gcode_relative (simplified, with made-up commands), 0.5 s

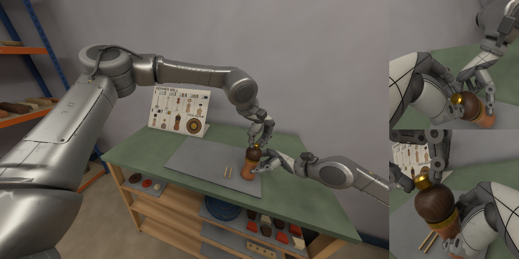R 576 -87 71, -13 80 -58, 99 16 0, 36, tips 14 24 134, 26 77 135, 7 77 135, -11 46 60. L 574 -82 179, 0 0 -100, -63 78 0, 20, tips 16 -32 134, 25 -69 135, 7 -68 135, -11 -46 61. Base. Head 17 30. Camera 141 24 461, 83 25 -50, 28 -96 0

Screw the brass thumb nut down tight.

T1 G91 G1 X0.0 Y0.0 Z0.0 A0.0 B0.0 C0.0 S21.7
T1 M100 (thumb) 0.0 0.3 0.9
T2 G91 G1 X-0.2 Y-0.4 Z-0.3 A0.1 B-0.2 C2.3 S26.5
T2 M100 (thumb) -0.5 4.3 0.0
T2 M100 (index) 0.1 -2.0 0.1
T2 M100 (middle) 0.0 -4.9 0.3
T2 M100 (ring) 0.0 1.3 5.3
